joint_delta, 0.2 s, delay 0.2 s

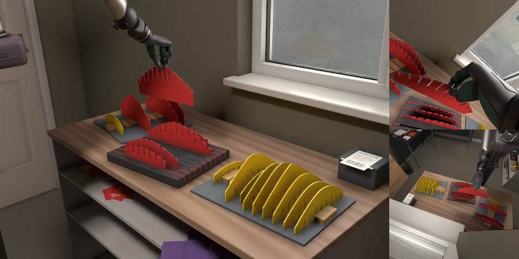R joints 59 58 43 106 13 -13 -60, 581 -156 307, 17 0 -99, 98 5 17, 0, tips 15 41 124, 23 54 125, 6 54 125, -10 42 56, -22 42 51. Torso joints 931. Base. Camera -291 -1329 632, 61 70 -37, 75 -67 -4

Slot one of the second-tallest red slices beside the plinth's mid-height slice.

R659583531436371644431500t501513495i499494498m500494497r500500500l500500500 B500500500
